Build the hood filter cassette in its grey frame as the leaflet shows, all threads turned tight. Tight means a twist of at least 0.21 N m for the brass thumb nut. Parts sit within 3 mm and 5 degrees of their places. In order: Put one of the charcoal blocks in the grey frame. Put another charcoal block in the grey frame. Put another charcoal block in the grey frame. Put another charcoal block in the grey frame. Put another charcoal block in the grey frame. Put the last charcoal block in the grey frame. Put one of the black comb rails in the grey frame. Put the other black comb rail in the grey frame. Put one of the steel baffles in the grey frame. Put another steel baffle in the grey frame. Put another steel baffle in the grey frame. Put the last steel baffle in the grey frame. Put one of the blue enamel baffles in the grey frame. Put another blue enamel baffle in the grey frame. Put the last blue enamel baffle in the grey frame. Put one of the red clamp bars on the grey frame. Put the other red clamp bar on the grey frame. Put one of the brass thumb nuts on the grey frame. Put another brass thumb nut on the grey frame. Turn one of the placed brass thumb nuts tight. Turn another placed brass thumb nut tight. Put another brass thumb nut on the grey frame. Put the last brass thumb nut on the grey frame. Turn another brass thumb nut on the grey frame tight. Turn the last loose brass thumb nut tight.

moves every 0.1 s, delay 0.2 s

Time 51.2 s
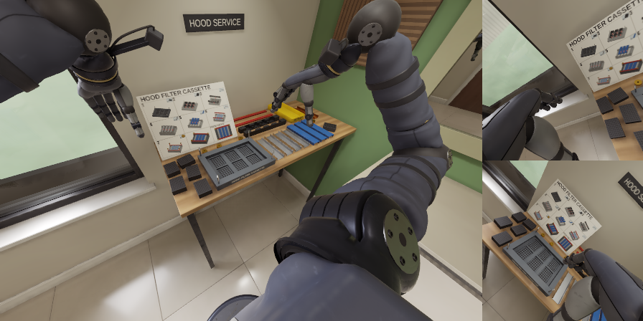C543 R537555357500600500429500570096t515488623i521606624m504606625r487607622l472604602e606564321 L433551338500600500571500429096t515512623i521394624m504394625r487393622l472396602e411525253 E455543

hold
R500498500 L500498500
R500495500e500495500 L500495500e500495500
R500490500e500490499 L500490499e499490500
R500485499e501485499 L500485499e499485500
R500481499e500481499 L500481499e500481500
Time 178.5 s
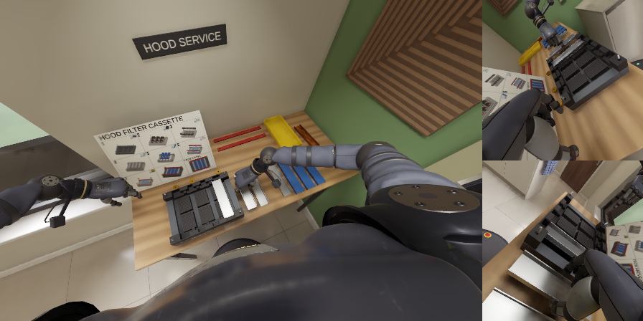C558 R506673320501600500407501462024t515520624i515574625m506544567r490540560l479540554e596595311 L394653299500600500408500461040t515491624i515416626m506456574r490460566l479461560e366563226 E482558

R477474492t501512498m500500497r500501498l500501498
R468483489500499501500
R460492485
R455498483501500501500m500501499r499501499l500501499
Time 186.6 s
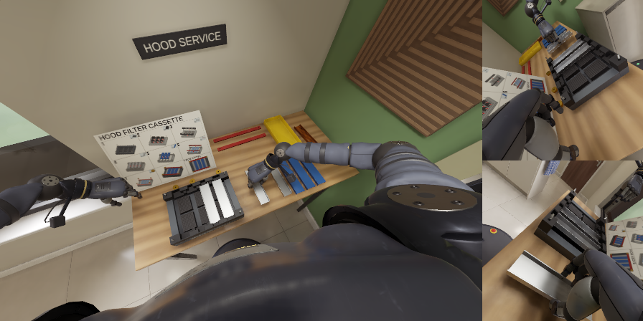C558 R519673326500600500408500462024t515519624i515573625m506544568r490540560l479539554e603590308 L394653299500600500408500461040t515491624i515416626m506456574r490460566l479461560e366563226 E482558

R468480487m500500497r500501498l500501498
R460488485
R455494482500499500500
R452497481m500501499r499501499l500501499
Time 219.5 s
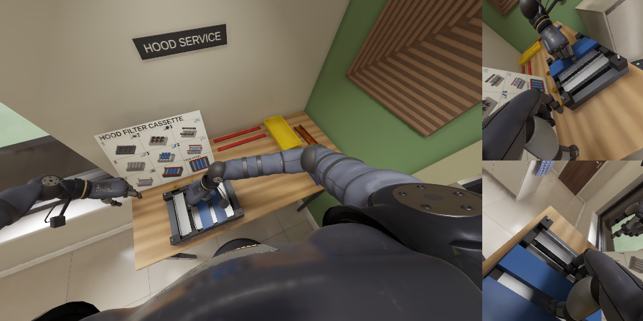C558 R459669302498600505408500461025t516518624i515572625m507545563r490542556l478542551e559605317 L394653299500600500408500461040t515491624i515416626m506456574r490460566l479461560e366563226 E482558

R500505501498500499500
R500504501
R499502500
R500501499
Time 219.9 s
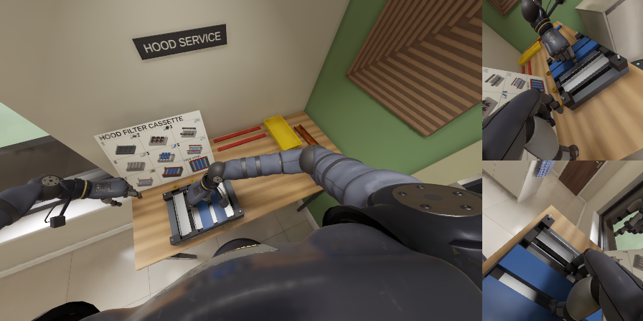C558 R459671302499600503408500461025t516518624i515572625m507545563r490542556l478542551e558606317 L394653299500600500408500461040t515491624i515416626m506456574r490460566l479461560e366563226 E482558

hold
hold
hold
Rt500506499i500494499
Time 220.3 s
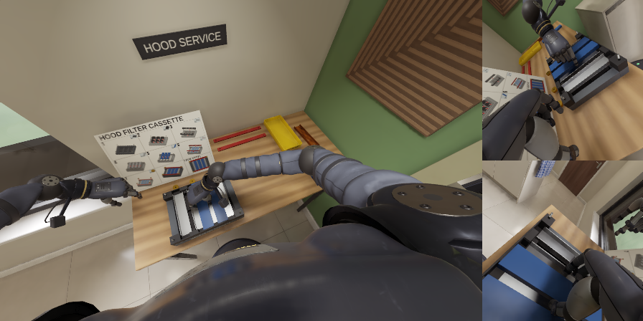C558 R459673302499600502408500461025t516518624i515572625m507545563r490542556l478542551e558606316 L394653299500600500408500461040t515491624i515416626m506456574r490460566l479461560e366563226 E482558

R500500500500499500500t499500500i500499500
Rt500498500i500502500
Rt500497500i500503500
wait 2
R501494500
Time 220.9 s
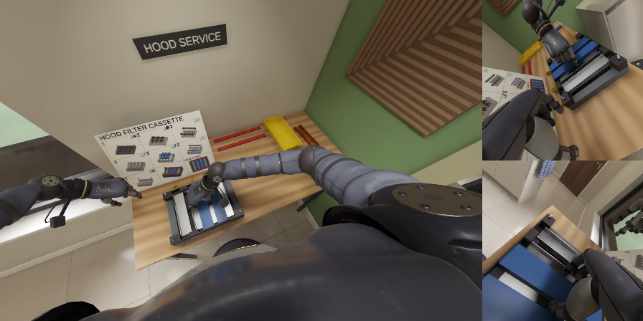C558 R459673302499600502408500460028t515517624i515575626m507545563r490542556l478542551e558606317 L394653299500600500408500461040t515491624i515416626m506456574r490460566l479461560e366563226 E482558

R502487501t500497500
R505480502t500499500i500502500m500500502r500499501l500499501
R509477504t500498500i500505500m500499504r500500503
R520483508i500504500m500499507r500499504l501498505
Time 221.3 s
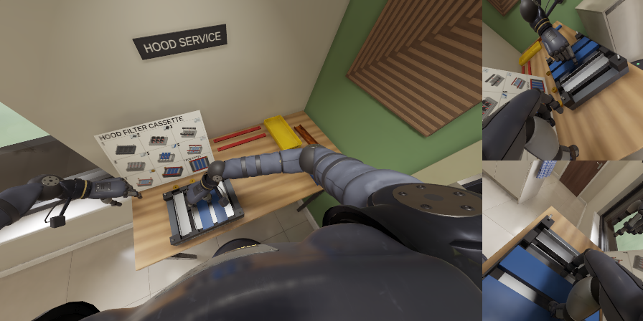C558 R460670302499600502408500460030t515515624i515576626m507545563r490542556l478542551e558605317 L394653299500600500408500461040t515491624i515416626m506456574r490460566l479461560e366563226 E482558

R531491512499500500500m500499507r500499507l500499504
R541498516m500500506l500499503
R547503519m500500504r500499505l500500502
R550506520r500500502
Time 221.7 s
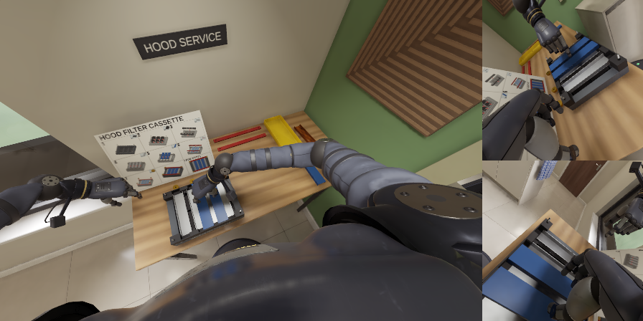C558 R466663305499600502408500460033t515514624i515580626m507544568r490541559l478540554e568601320 L394653299500600500408500461040t515491624i515416626m506456574r490460566l479461560e367563226 E482558

R550506519m500500502r500500502l501500502e540482495
R549505519499501499500
R549505520l500500502
R549505520
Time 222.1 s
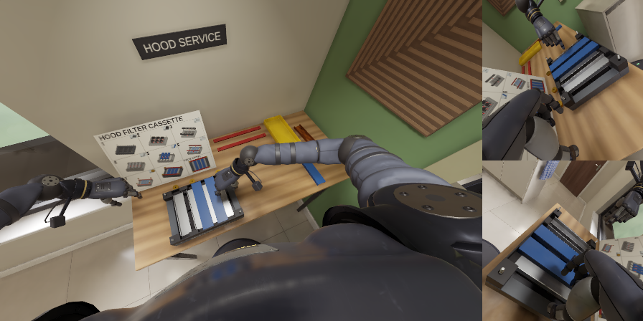C558 R486664313499600502408499460034t515513624i515580626m507543573r490540565l478540557e586594318 L394653299500600500408500461040t515491624i515416626m506456574r490460566l479461560e366563226 E482558

R550506520
R550506520l501499501
R549506520
R549505520
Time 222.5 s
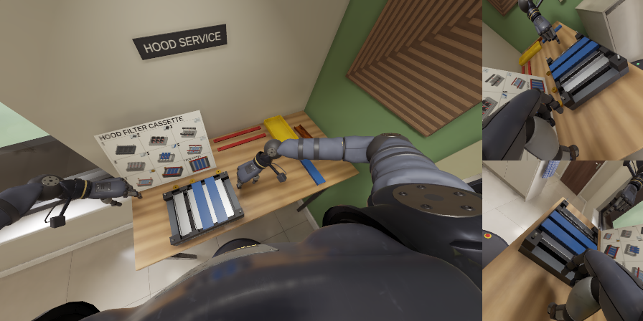C558 R511667324499600501408500461034t515513624i515580626m507544574r490540566l478540559e601587312 L394653299500600500408500461040t515491624i515416626m506456574r490460566l479461560e366563226 E482558

R549505519
R549505520
R550506520e512489493
R550506520499500499500
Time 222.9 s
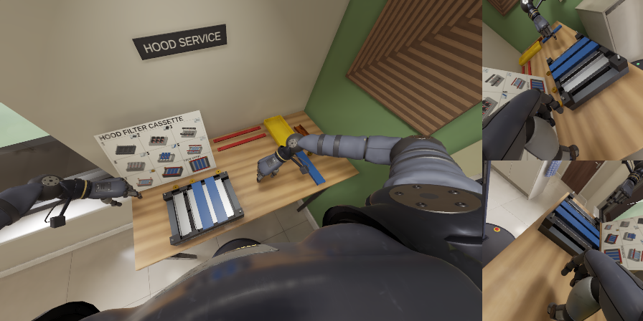C558 R533669332499600501408500461034t515513624i515580626m507544574r490540566l479539560e611582306 L394653299500600500408500461040t515491624i515416626m506456574r490460566l479461560e366563226 E482558

R549505520
R549505520
R549505519
R549505519
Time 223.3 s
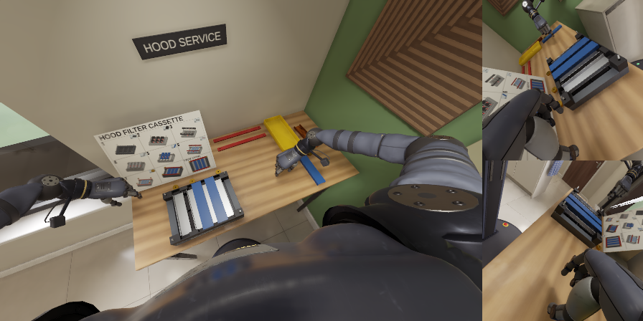C558 R555671341500600500408500461034t515513624i515580626m507544574r490540566l479539560e615579303 L394653299500600500408500461040t515491624i515416626m506456574r490460566l479461560e366563226 E482558

R549506519
R547506519
R543505518e489505510
R532503514500501499500
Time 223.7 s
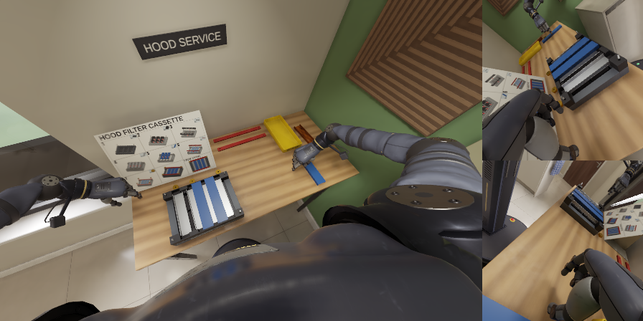C558 R576674350500600500408500461034t515513624i515580626m507544574r490540566l479539560e615580303 L394653299500600500408500461040t515491624i515416626m506456574r490460566l479461560e366563226 E482558

R520502508
R509501503
hold
hold
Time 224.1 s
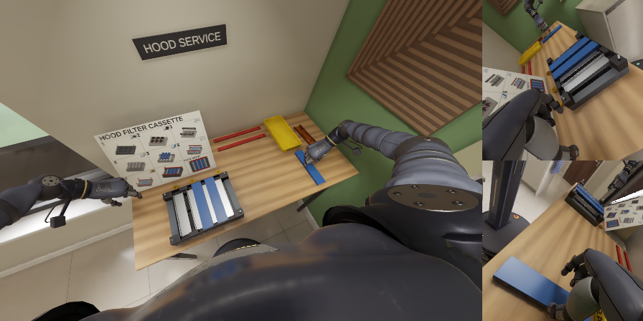C558 R591675356500600499408500462034t515513624i515580626m507544574r490540566l479539560e611583306 L394653299500600500408500461040t515491624i515416626m506456574r490460566l479461560e366563226 E482558

hold
R501504500
R500509500
R499514500
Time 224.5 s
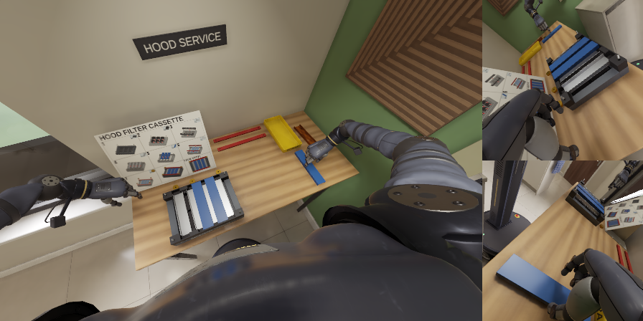C558 R591675357500600500408500462034t515513624i515580626m507544574r490540566l479539560e611583306 L394653299500600500408500461040t515491624i515416626m506456574r490460566l479461560e366563226 E482558

R499517500
R499515500500499500500
R500510500t500504500i500496500
R500504500501500500500t500505500i500495500
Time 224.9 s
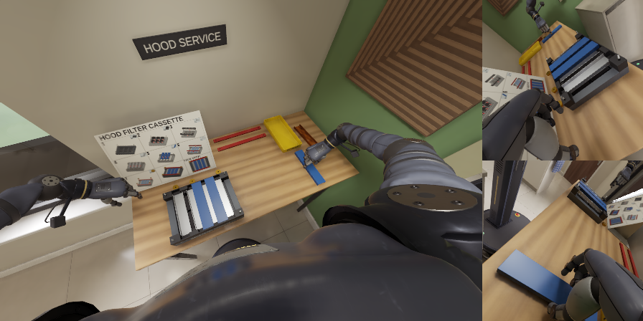C558 R591681357500600500408500462034t515513624i515580626m507544574r490540566l479539560e607587308 L394653299500600500408500461040t515491624i515416626m506456574r490460566l479461560e366563226 E482558

Ri500495500
Rt500504500i500494500
Rt500499500i500494500
Rt499500500i500498500
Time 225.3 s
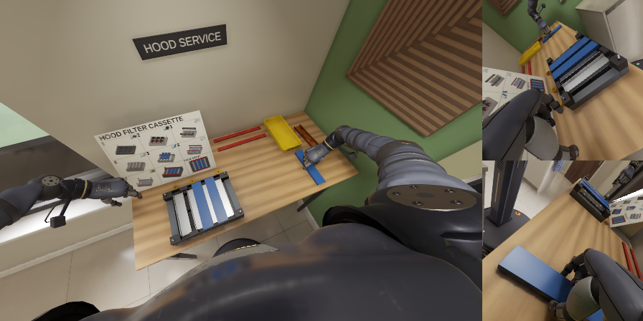C558 R591684357500600500408500461028t515517624i515576626m507544574r490540566l479539560e605589308 L394653299500600500408500461040t515491624i515416626m506456574r490460566l479461560e366563226 E482558

Rt500505500i501495499m500500499r500500499l500500499
Rt501511499i501492498m500500497r500500497l500500498
Rt501513498i501490498l501500497
R500498500i501490498m500500497r500500497
R500491500t501513498i501488498m500500497r500500497l501500497
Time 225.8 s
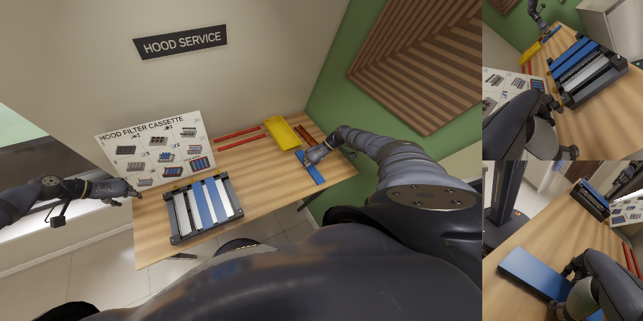C558 R591684357500600500408500461026t515517625i515572625m507544573r490540565l479539559e605589308 L394653299500600500408500461040t515491624i515416626m506456574r490460566l479461560e366563226 E482558

R499481500m500500497
R495472498m500500497r500500497l500500498
R489467495m500500497r499500497l500500498
R477472490
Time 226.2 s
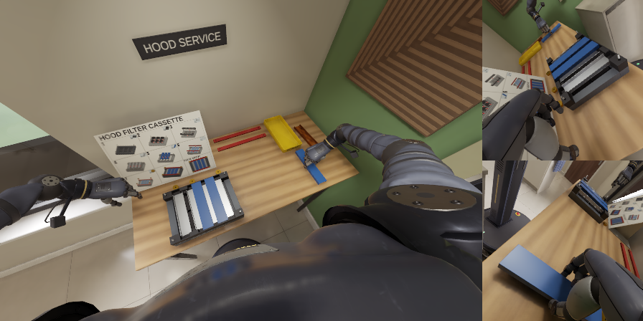C558 R591680356500600500408500461025t515519624i515573626m507544569r491540561l480539555e608586307 L394653299500600500408500461040t515491624i515416626m506456574r490460566l479461560e366563226 E482558

R466480486m500500497r500501497l500501498e515481492
R456488482
R450493480
R448496479m500501498r499501499l500501499
